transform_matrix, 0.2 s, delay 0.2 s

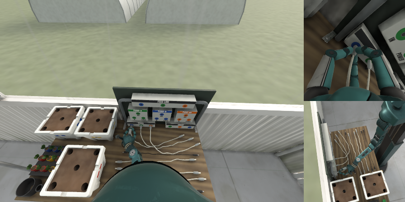R 536 119 830, 97 -10 -22, -2 -94 33, 8, tips 0 -12 152, 10 6 151, -11 6 152. Base. Camera 106 -7 1623, 67 -7 -74, -10 -100 0
matrix: 0.245 -0.024 0.969 0.536 0.311 -0.945 -0.102 0.119 0.918 0.327 -0.224 0.830; gripper: 0.008; thumb: 0.000 -0.012 0.152; index: 0.010 0.006 0.151; middle: -0.011 0.006 0.152
base: 0.000 0.000 0.000

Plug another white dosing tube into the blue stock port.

matrix: 0.245 -0.028 0.969 0.552 0.310 -0.945 -0.106 0.117 0.919 0.326 -0.222 0.832; gripper: 0.050; thumb: 0.000 0.027 0.120; index: -0.032 -0.018 0.103; middle: 0.032 -0.020 0.102
